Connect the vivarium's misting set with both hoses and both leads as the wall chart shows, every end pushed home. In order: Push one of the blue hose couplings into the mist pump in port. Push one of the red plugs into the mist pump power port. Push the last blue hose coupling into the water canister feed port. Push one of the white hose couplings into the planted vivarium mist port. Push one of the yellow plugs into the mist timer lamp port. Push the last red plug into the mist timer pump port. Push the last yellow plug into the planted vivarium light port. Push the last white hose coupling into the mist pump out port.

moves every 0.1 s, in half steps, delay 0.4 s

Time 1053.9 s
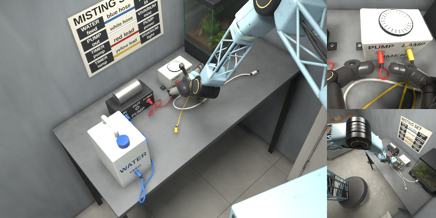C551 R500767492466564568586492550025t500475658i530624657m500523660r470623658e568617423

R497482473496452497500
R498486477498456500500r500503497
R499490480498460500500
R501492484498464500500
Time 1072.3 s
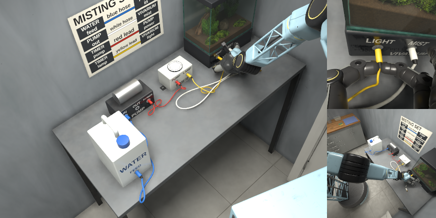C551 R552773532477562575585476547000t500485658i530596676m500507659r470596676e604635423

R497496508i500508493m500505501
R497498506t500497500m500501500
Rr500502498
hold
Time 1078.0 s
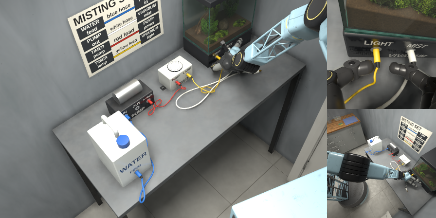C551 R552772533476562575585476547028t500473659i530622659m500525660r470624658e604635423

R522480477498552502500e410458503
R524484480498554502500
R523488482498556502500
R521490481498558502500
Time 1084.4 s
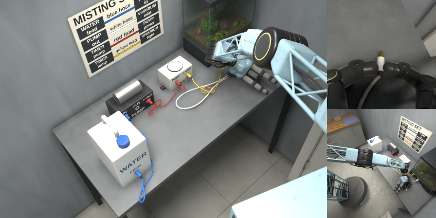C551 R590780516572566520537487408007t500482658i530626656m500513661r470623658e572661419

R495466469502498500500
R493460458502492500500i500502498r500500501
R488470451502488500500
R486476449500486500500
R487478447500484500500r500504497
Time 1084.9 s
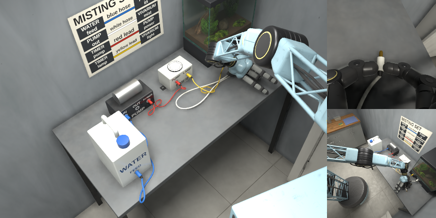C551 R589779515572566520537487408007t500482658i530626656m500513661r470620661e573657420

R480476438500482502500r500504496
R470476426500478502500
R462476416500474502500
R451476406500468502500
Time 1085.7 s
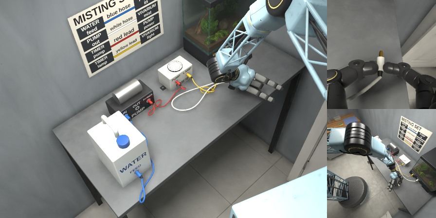C551 R581767490563566540560490421007t500482658i530626655m500513661r470620661e575618424

R420488411500462502500
R413492416500462502500
R410494422500460502500
R405494427500458502500
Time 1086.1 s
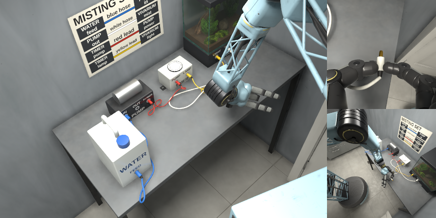C551 R566762466546567558582492444007t500482658i530627655m500512661r470619662e566604421

R402496434499458504500
R398500442499458504500
R395502449499458504500
R390504457499456504500i500501499
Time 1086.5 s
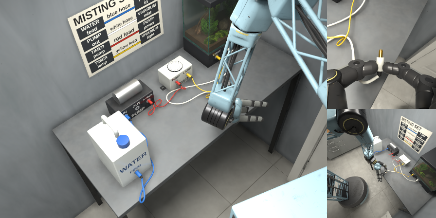C551 R549760450529568568594493467006t500482659i530627655m500511660r470619662e558602419

R388506467499456504500
R388510479499456504500
R388514493499454504500
R387516509497454504500
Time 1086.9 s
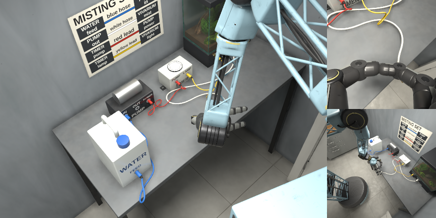C551 R523760436502568573600495502000t500486656i530627655m500504655r470619662e544603415

R388518523498456502500
R392520540498458502500
R397524555497462504500
R409524572497472504500e499526504
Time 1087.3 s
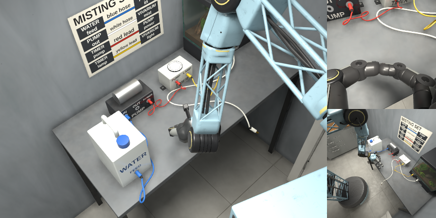C551 R501762431480568570595497531000t500486656i530627655m500504655r470619662e538605412

R422522578498484502500e494526501
R437514568498492500500e490522498
R458508554e490520498
R482504531e496510499
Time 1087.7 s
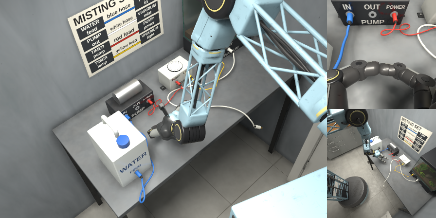C551 R474768440457569559580499560000t500486656i530627655m500504655r470619662e534609411

Re498504500
R502498502
hold
hold
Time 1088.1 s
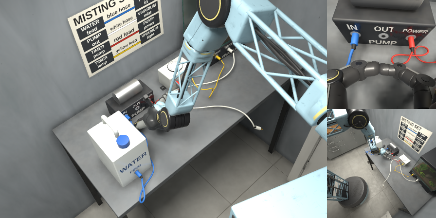C551 R462771452454569555577499564000t500486656i530627655m500504655r470619662e532613411

hold
R502500502
hold
hold
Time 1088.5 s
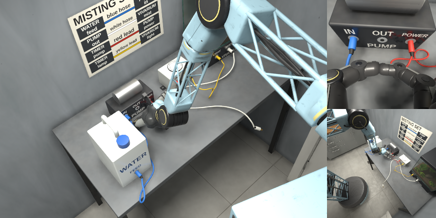C551 R462771453454569555577500564000t500486656i530627655m500504655r470619662e532613411

R502500500
hold
Rt500505497i500498502m500490493
R511492494500502500500t500496502m500512505r500503497
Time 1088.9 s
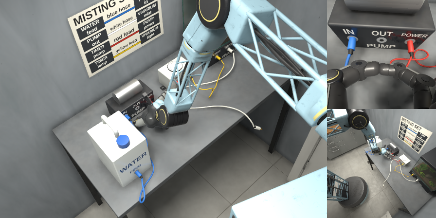C551 R462771453454569556577500564000t500486656i530627655m500504655r470619662e532613411

R531482483500506500500t500492502m500516505
R547476484500520500500t500489502m500518505r500503497
R557478489498540498500t500492501r500507494
R557482498498554498500
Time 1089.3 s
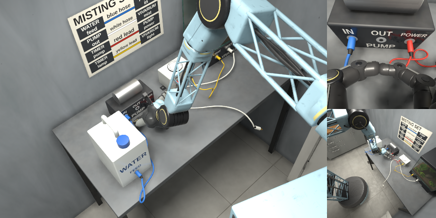C551 R462771453454569556577500564000t500486656i530626656m500504655r470619662e532612411

R558484504496560497500
R557486508497562495500m500500499r500503497
R557488512497562495500m500499500
R555490510497560495500t500501500
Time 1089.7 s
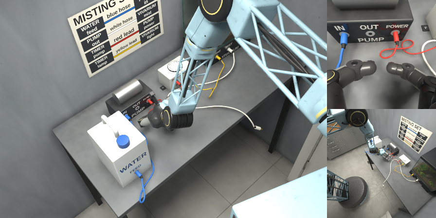C551 R473766451467570563588500547021t500477658i530625657m500521660r470620661e530606409

R555490513496560497500m500499500
R555492513496562497500
R554492515496562497500
R555494513494560497500
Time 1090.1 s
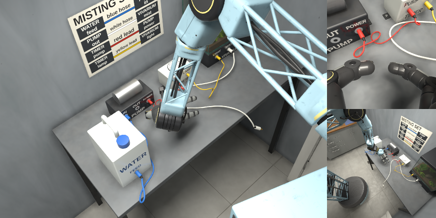C551 R487763453498572569600499504023t500476658i530625657m500522660r470624657e525603406

R556494516494560499500
R556494516496560501500
R556494518496560501500
R556496518496560501500
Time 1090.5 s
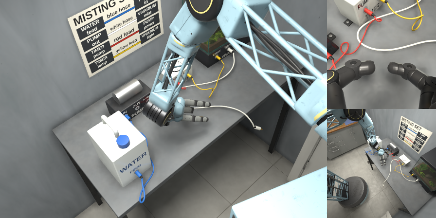C551 R499761456528574561592498460021t500477657i530625657m500521660r470625657e527604407

R558498518496560501500
R556498516496560501500
R556496516496560501500
R558498516497560504500
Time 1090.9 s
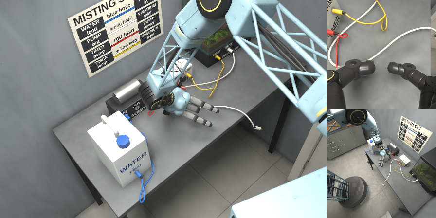C551 R512760459550576541566497425021t500477657i530625657m500521660r470625657e535609412

R560500518497560504500
R560502516497558504500
R560504516497558504500
R560506514499558504500
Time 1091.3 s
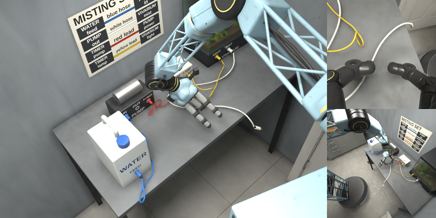C551 R522760461561578517532495405021t500477657i530625657m500521660r470625657e542614416

R562510517499558504500
R556518514499546504500
R547530510500526502500
R530526505
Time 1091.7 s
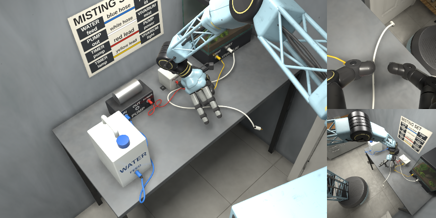C551 R535760464560579488488494401021t500477657i530625657m500521660r470625657e555621420

R512512502
hold
hold
R502502498
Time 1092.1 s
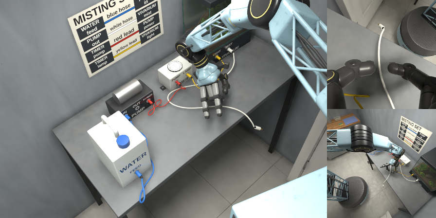C551 R547764467550581469456493410021t500477657i530625657m500521660r470625657e566629423

R514516490
R528530480500496500500
R539542474500494500500
R541546473500494500500
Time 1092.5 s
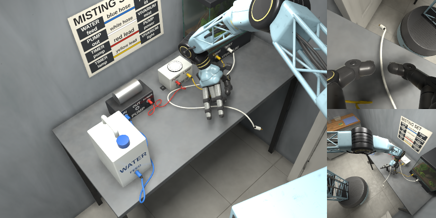C551 R548766467550581469456493410021t500477657i530625657m500521660r470625657e567630423

R530540477
R518530489
R507526495500498502500
R502524498
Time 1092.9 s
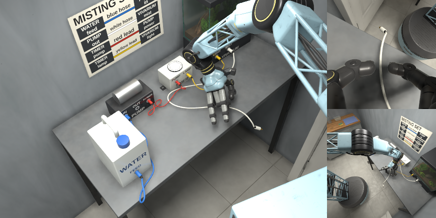C551 R554771464551580470458493409021t500477657i530625657m500521660r470625657e569631423

R500514500
hold
Rt500500501
hold
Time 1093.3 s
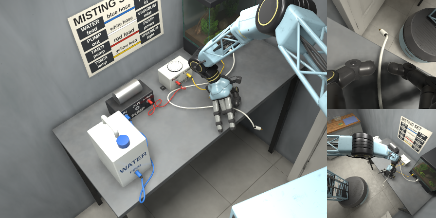C551 R558779461552581471460492409021t500477657i530625657m500521660r470625657e572635423

Rm500498500
Rt500504501m500495500
hold
Rt500504500m500495500
Rt500504500m500495500
Rm500495500
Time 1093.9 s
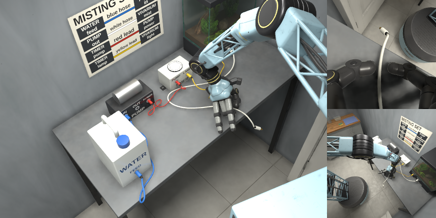C551 R558780461551581471461492408020t500477657i530625657m500521660r470626656e572636423

Rt500503500m500495500
Rt500504500m500495500
Rt500504500m500495500
Rt500504500m500495500
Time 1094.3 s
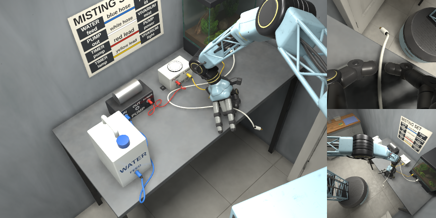C551 R558780461551581471461492408011t500481658i530625657m500515660r470626656e572636423

Rt500505500m500494500
Rt500503498m500494497r500498502
Rt500509495i500496503m500485491r500493506
Rt500515491i500493506m500477484
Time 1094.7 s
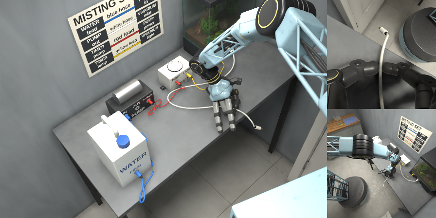C551 R558780461551581471461492408004t500484658i530625657m500511661r470626656e572636423

Rt500516490i500492507m500476483r500493506
Ri500492506r500493506
Ri500492506r500493506
Ri500492506m500478485
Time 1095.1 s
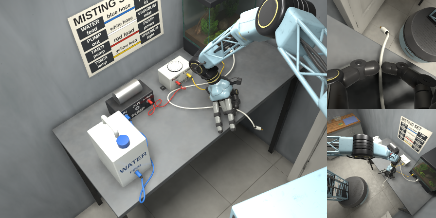C551 R558780461551581471461492408001t500485658i530624658m500509661r470625656e572636423

Rt500514492i500492505r500493506
Ri500492505
Ri500496502r500493506
R502492500i500495503
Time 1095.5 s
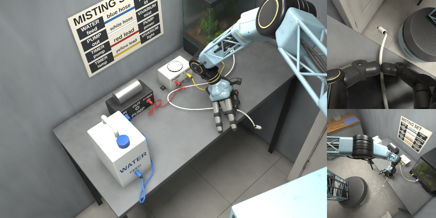C551 R558781461551581470461491409000t500487657i530614666m500507659r470624658e572637423

R502482500i500495503
R502466502r500492506
R500450500502500498500t500512493m500480487r500492506
R502436500t500509495i500497501m500484491r500492506
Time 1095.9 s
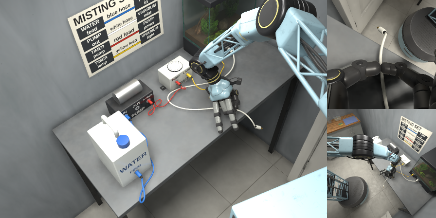C551 R558781461551581470460491409000t500487657i530605672m500507660r470624658e572637423

R504436501t500506497m500489494r500492505
R502460502t500507496m500488493r500492505
R500486500t500507496i500497501m500489493r500493504
R500500500i500497501r500492504
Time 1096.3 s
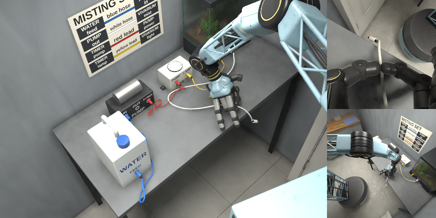C551 R559774461551581471461493408000t500487657i530601674m500507660r470615665e573629424

Ri500497501
Rr500494503
Rr500495502
Rr500495502
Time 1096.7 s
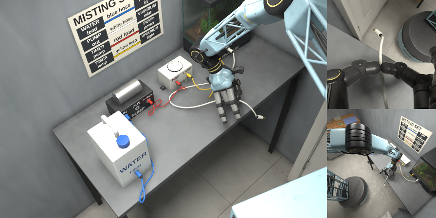C551 R559765461551581472461493408000t500487658i530598675m500507660r470605671e575621424

hold
hold
hold
R500500500500498500500
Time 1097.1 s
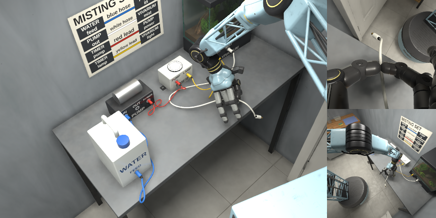C551 R559765461551581471460493408000t500487658i530594676m500507660r470598675e575622424

hold
hold
hold
hold
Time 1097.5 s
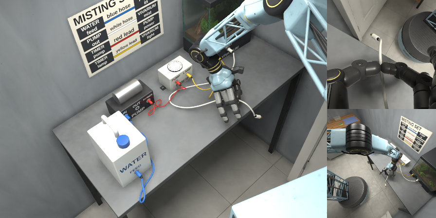C551 R559765461551581471460493408000t500487658i530594676m500507660r470595676e575622424

hold
hold
hold
R502476498
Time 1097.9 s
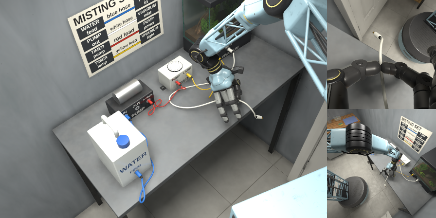C551 R559765461552581472461493408000t500487658i530594676m500507660r470595676e575622424

R504452501500498500500
R505436507500492500500m500487493
R508440514500484500500m500488493
R508462526500472498500
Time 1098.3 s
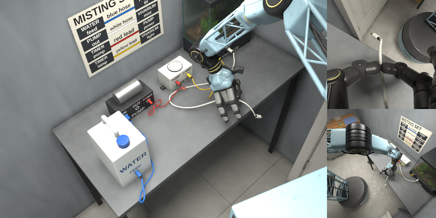C551 R559765461552581472461493408000t500487658i530594676m500507660r470595676e575620424

R510484534498464498500
R510498536498462500500m500487493
R512500539500462500500t500509495m500485491
R514500537502462498500t500510494m500483489
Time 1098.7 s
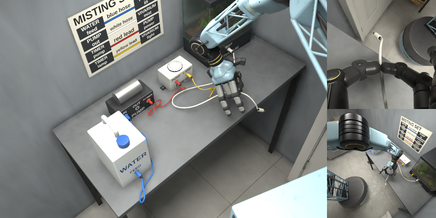C551 R560753463553581475467493406000t500487658i530594676m500507660r470595676e576611423

R512498537502462500500t500512493m500481488
R508500534500460500500t500513492m500479486
R510504534500460500500t500514491m500477484
R506508534502462500500
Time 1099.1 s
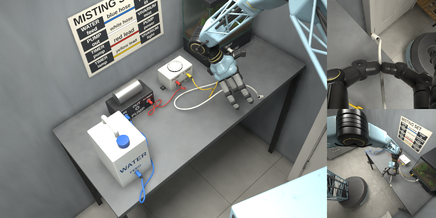C551 R563752472559581492498492400000t500487658i530594676m500507660r470595676e574607422

R503512531502462500500t500514491
R498518526502462500500
R494526521500462500500
R487540516500462500500
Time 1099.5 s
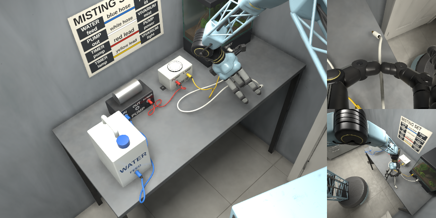C551 R565752479559581508523492403000t500487658i530594676m500507660r470595676e574605422

R478552510502466500500
R472560499502476500500
R469562491500484500500
R469560489500490502500
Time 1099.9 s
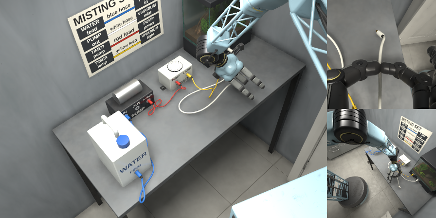C551 R565756486554581524550492414000t500487658i530595676m500506659r470595676e574605422

R476552488502494502500
R487530492502496500500
R494510497t500513492m500480487
Rt500510494i500498501m500485491r500497501
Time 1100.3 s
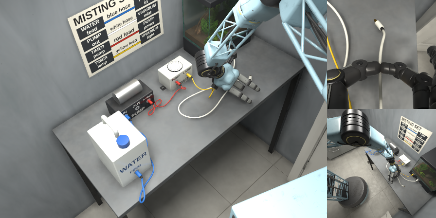C551 R558770486549581534566492425000t500487658i530595676m500506659r470595676e568615423

Rt500507496i500497501m500490494
Ri500498501r500498501
Ri500500499r500500501
Rt500509495i500502499m500487492r500501500
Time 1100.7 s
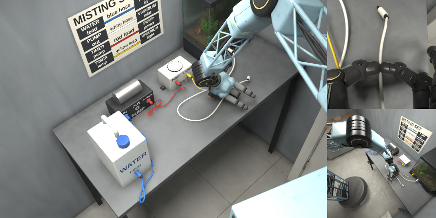C551 R556775485548580536568493427000t500487658i530594676m500506660r470595676e566619423

R498500498t500507496m500489494
hold
Rt500508496m500488493
Rt500509494m500486491
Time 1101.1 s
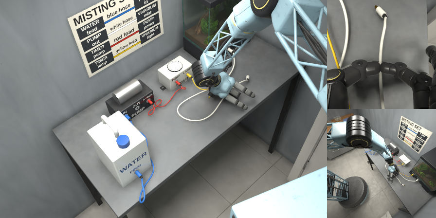C551 R556775485548580536568493427000t500487658i530592677m500506660r470593677e566619423

Rt500507496i500499501m500489494
hold
hold
hold
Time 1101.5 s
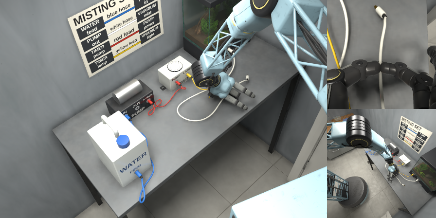C551 R555775485548580536568493427000t500487658i530594676m500506660r470594677e566618423

Ri500501500
hold
hold
hold
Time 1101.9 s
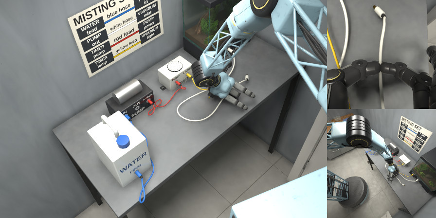C551 R555775485548580536568493427000t500487658i530594677m500506660r470594677e566618423

Ri500500499
hold
hold
hold
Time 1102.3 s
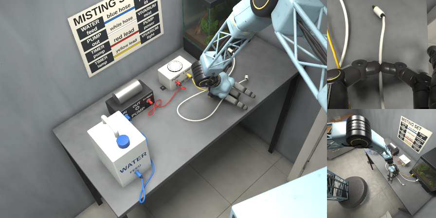C551 R555775485548580536568493427000t500487658i530595677m500506660r470594677e566618423

hold
hold
hold
hold
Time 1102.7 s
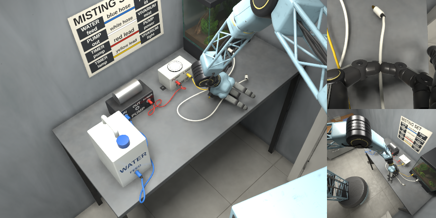C551 R555775485548580536568493427000t500487658i530595676m500506660r470594677e566618423

hold
hold
hold
Rr500501500
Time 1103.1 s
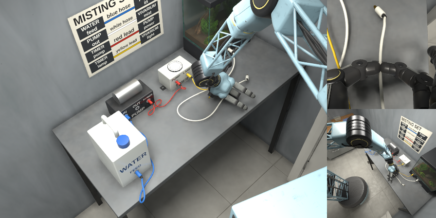C551 R555775485548580536568493427000t500487658i530595676m500506660r470594677e566618423

Rt500503497i500506497m500495496r500506497
Rt500495499i500516491m500507499r500512494
Rt500489500i500522487m500516500r500524485
Rt500488501i500519488m500516500r500518489
Rt500489500i500513491m500513500r500516489
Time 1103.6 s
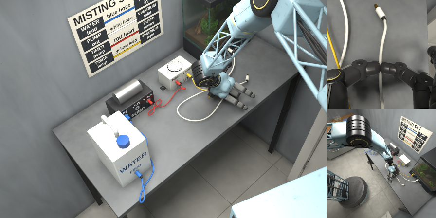C551 R555775485548580536568493427000t500487658i530595676m500506660r470594677e566618423

Rt500495500i500509493m500506500r500511491
Ri500507495m500501500
Rr500503497
Rr500504496
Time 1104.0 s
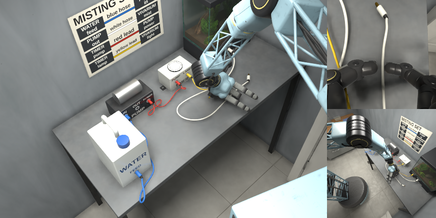C551 R555775485547580536568493427017t500479658i530615665m500519660r470614665e566618423

hold
hold
hold
hold
